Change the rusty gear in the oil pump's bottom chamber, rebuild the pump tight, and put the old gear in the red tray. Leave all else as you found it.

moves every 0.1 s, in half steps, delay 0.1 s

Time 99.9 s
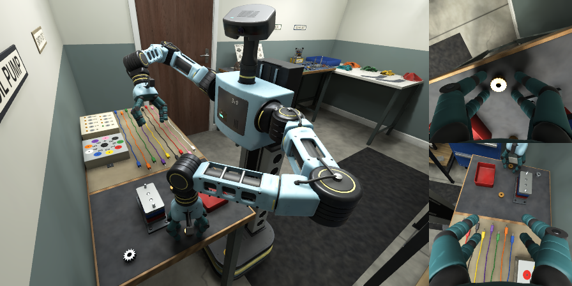C533 R447588409532580450424490436069t519457631i519543631m481543631r481457631e445544516 L488632336500600500402500480044t518530631i519470631m481470631r481530631e565574320

R527532372498510492500 L504440500m500499500r500501500
R529534362498510492500e472488354 L507426497
R529534357498510492500 L508420498r500499500
R529536357495510492500e481520348 L512416496
R529536357495510492500 L515418495
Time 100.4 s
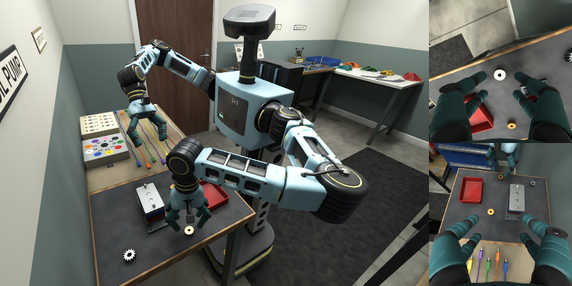C533 R452594381533579448419495441069t519457631i519543631m481543631r481457631e440541491 L489617335499600500402499480044t518530631i519470631m481469631r481530631e566570320

R528534364495510492500 L516428494
R527532372495510492500 L515444495
R523530394495510492500 L511466498
R520532413497510493500
R514538433
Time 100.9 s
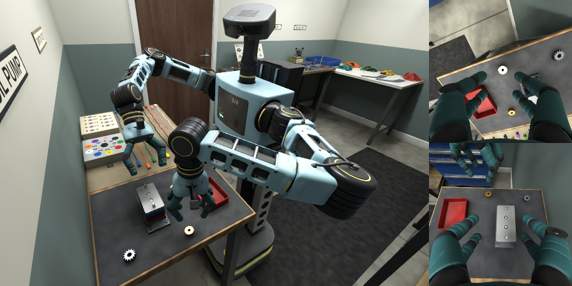C533 R456600359535576446416499445069t519457631i519543631m481543631r481457631e441547468 L491609333500600500402500480044t518530631i519470631m481469631r481530631e567568320

R511546450498504496500
R508560465e509548444
R507572478 L502500504
R505578489
R504578498
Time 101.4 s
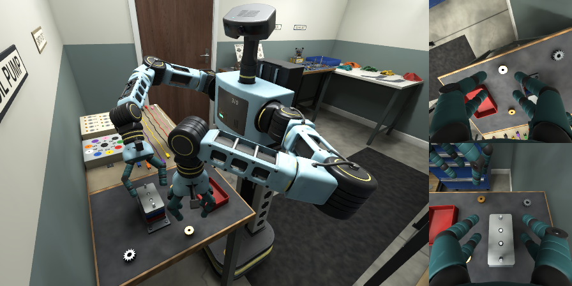C533 R458612351535575445415500447069t519457631i519543631m481543631r481457631e443553459 L491608334500600500402500480044t518530631i519470631m481469631r481530631e567568320

R503578502
R504574505
R502558504
R502542504
R502524504
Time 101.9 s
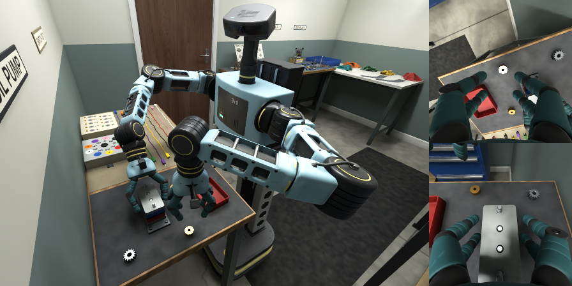C533 R458625351535575444415500447069t519457631i519543631m481543631r481457631e442561457 L491608334500600500402500480044t518530631i519470631m481469631r481530631e567568320

hold
hold
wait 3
R501500506
R500500507 L501500506
hold
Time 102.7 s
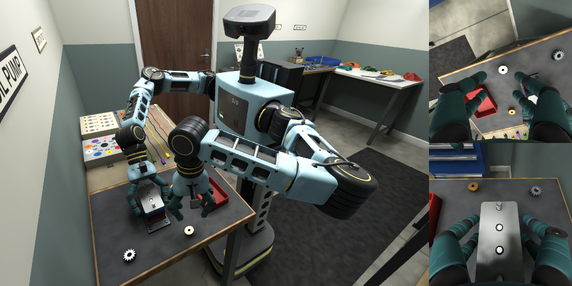C533 R458627351535575444415500447069t519457631i519543631m481543631r481457631e442562457 L491608334500600500402500480044t518530631i519470631m481469631r481530631e567568320

hold
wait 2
R504500505t500512500i500489500m500489500r500511500
hold
Rt500512500i500489500m500489500r500511500
Rt500503499i500495499m500495499r500505499
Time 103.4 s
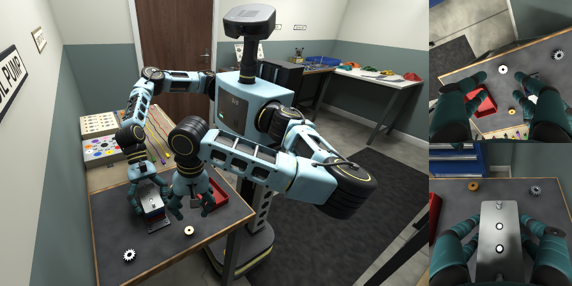C533 R458627351535575444415500447053t519466631i519535632m481535632r481465632e442562457 L491608334500600500402500480044t518530631i519470631m481469631r481530631e567568320

Rt500516496i500475493m500475493r500525493
Rt500532488i500453478m500453478r500547478
Rt500540481i500444465m500444465r500556465
Ri500445466m500445466r500555466
R501500506
Rt500537483m500446467r500554467
Rt500537484i500446467m500446468r500553468
hold
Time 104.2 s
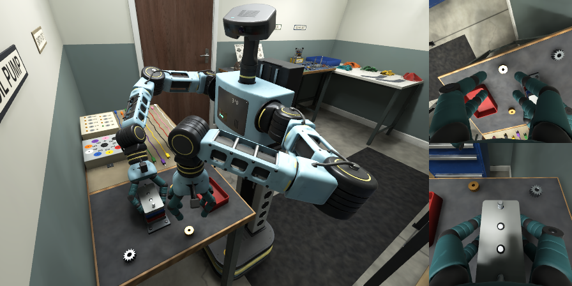C533 R458627351535575444415500447048t519469630i519533631m481532631r481468631e442562457 L491608334500600500402500480044t518530631i519470631m481469631r481530631e567568320

hold
R502492504
R502482504
R502464504e506494490
R501446506t500536485i500446469m500447469r500553469
R501432506
R500420507
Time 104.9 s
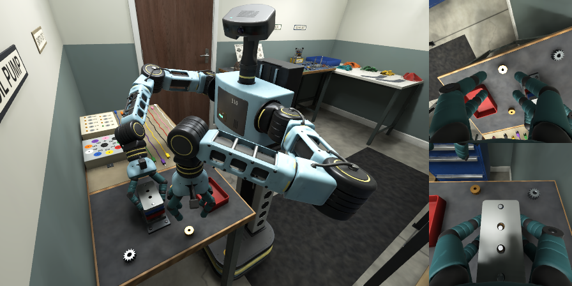C533 R458621351535575444415500447048t518469630i519533631m481532631r481468631e442558458 L491608334500600500402500480044t518530631i519470631m481469631r481530631e567568320

R501420506
R502422508
R502434511
R505448518
R509464527
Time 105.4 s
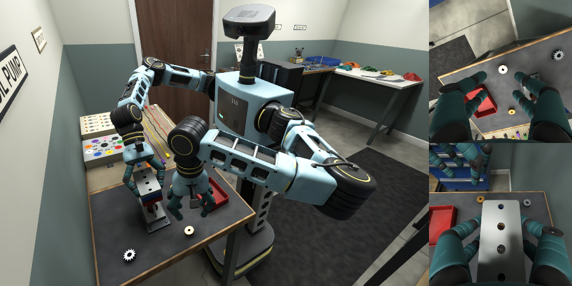C533 R458608352535575444415500447048t518469630i519533631m481532631r481468631e442552461 L491608334500600500402500480044t518530631i519470631m481469631r481530631e567568320

R511476538e495492516
R514486552e491492525
R517492566e488490537 L498500506500502500500
R523496583e484490554 L487500513500516500500
R526496597e485488569 L471500524500534500500
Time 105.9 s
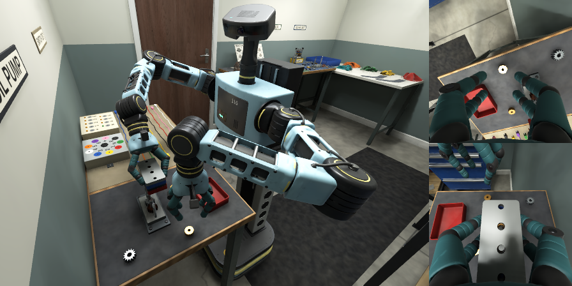C533 R461605363535575444415500447048t518469630i519533631m481532631r481468631e441547470 L490608334500600501401500484044t518530631i519470631m481469631r481530631e566568320

R529498611e487488580 L441500541500562500500e412492503
R531498619502498501500e490488586 L415500555499586502500e385490512
R531498622e495492589 L392500569499610502500
R532498620e498498589 L379502577499624502500
R532498610e501502584 L379502577499624502500
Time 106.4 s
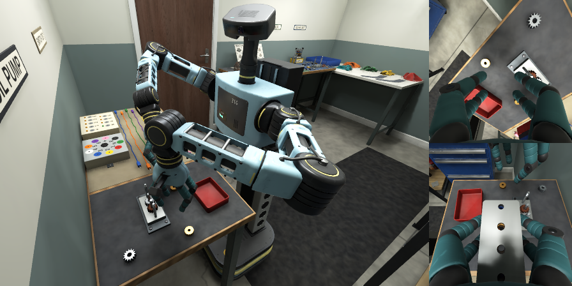C533 R466605383535575444415499447048t518469630i519533631m481532631r481468631e440542489 L473608343501600501408501540044t518530631i519470631m481469631r481530631e548566322

R529498599e504506576 L393502571501612503500
R524498582 L418502554501586503500
R522498566 L445502538501560503500
R516498549 L471502524501536503500
R512498534 L488502511
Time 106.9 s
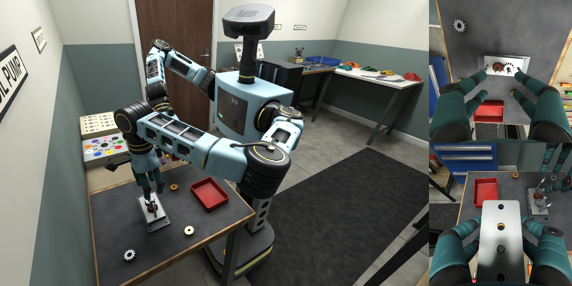C533 R470605399535575444416500446048t518469630i519533631m481532631r481468631e442541504 L457609353501600500445500583044t518530631i519470631m481469631r481530631e530565329

hold
R505498510
L503500502
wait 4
R503498502 L506500502
hold
hold
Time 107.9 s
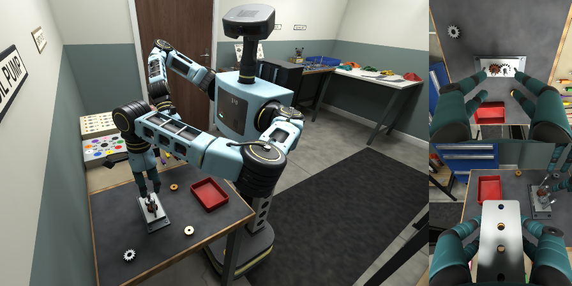C533 R470605401535575445416500446048t518469630i519533631m481532631r481468631e442542506 L456609354500600501447500585044t518530631i519470631m481469631r481530631e530565329

R505498503
L504502500
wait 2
L508504495500466500500
L511508490500430500500
L515512484499392502500
L518514479499370502500
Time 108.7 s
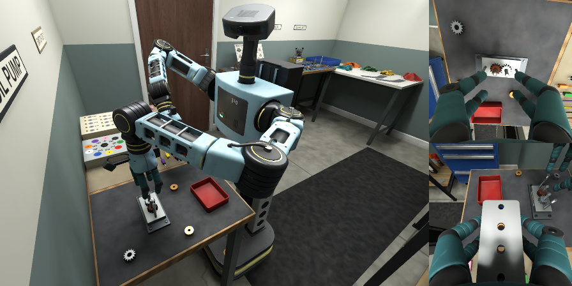C533 R471606401535575445416500446048t518469630i519533631m481532631r481468631e442542506 L457609353500600501430500572044t518530631i519470631m481469631r481530631e531566328

L520514477500358500500
L520516477500352500500
L518520479500352500500
L516524482500358500500
L514538490500394500500
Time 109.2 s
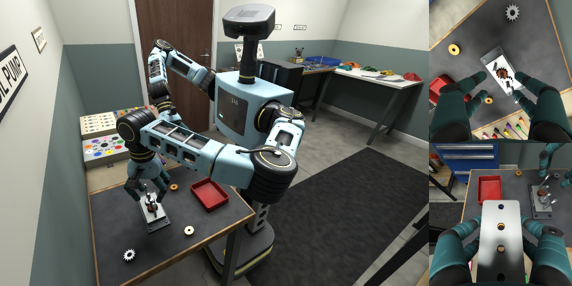C533 R471605401535575445416500446048t518469630i519533631m481532631r481468631e442542506 L460613347499600500404499473044t518530631i519470631m481469631r481530631e536567326

L510552495500434500500e488516504
L506566499
L504572500
L503562502500496500500
L503546502
